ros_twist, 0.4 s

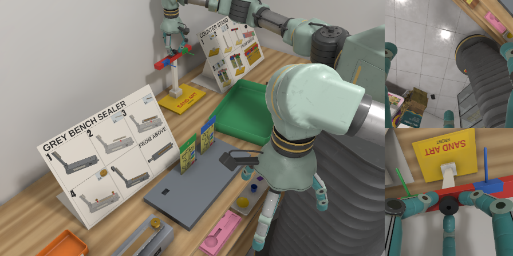R 271 -787 243, 0 0 -100, 94 -33 0, 34, tips 0 -25 146, 21 12 146, -22 13 146. L 532 108 413, 0 0 -100, 0 -100 0, 142, tips 0 82 147, 71 -41 147, -71 -41 147. Base. Camera 823 329 892, -37 -65 -66, -86 51 -1

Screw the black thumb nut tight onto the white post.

right_twist: {linear: {x: 0.000, y: -0.001, z: -0.001}, angular: {x: 0.01, y: 0.00, z: 1.92}}
right_gripper: {position: 0.039}
right_thumb: {thumb_x: 0.000, thumb_y: 0.000, thumb_z: 0.000}
right_index: {index_x: 0.000, index_y: 0.000, index_z: 0.000}
right_middle: {middle_x: 0.002, middle_y: -0.002, middle_z: 0.000}
left_twist: {linear: {x: 0.000, y: 0.000, z: 0.000}, angular: {x: 0.00, y: 0.00, z: 0.00}}
left_gripper: {position: 0.142}
left_thumb: {thumb_x: 0.000, thumb_y: 0.000, thumb_z: 0.000}
left_index: {index_x: 0.000, index_y: 0.000, index_z: 0.000}
left_middle: {middle_x: 0.000, middle_y: 0.000, middle_z: 0.000}
cmd_vel: {linear: {x: 0.000, y: 0.000}, angular: {z: 0.000}}
